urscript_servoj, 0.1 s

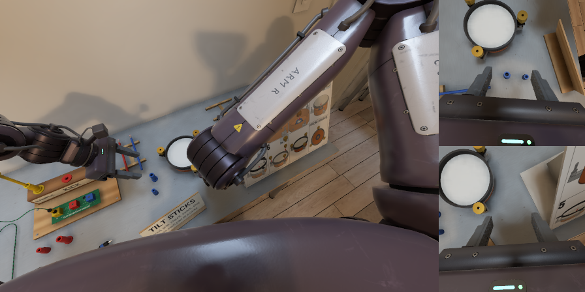R joints 117 6 -117 134 -70 -18 36, 356 -38 938, 46 -1 -89, -3 -100 -1, 66. L joints 114 84 -123 126 -54 17 -127, 388 213 952, 10 -55 -83, -99 -16 -1, 66. Torso joints 730. Base. Camera 122 -7 1427, 53 -8 -84, -14 -99 0
servoj([2.0469, 0.1048, -2.0434, 2.3353, -1.2221, -0.3178, 0.6296]) # right
rq_move(103) # right
servoj([1.9818, 1.4669, -2.1427, 2.1990, -0.9432, 0.3026, -2.2113]) # left
rq_move(102) # left
set_torso([0.730])
set_base([0.000, 0.000, 0.0000])

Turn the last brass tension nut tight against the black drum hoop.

servoj([2.0456, 0.1075, -2.0430, 2.3369, -1.2217, -0.3133, 0.6244]) # right
servoj([1.9778, 1.4873, -2.1428, 2.2064, -0.9392, 0.2991, -2.2059]) # left
set_base([0.000, 0.000, 0.0002])
